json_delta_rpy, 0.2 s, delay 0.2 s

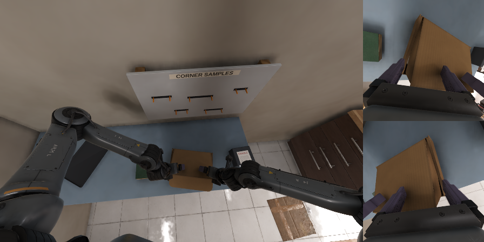R 334 -111 149, 14 31 -94, -2 -95 -31, 94. L 301 80 150, 24 -23 -94, 33 -89 31, 94. Base. Head 15 63. Camera 221 17 916, 44 12 -89, 26 -96 0

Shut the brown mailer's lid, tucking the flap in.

{"left": {"position": {"x": -2.8, "y": -8.9, "z": 21.0}, "rotation": {"roll": -0.7, "pitch": 3.7, "yaw": 10.0}, "grip": 0.76}}
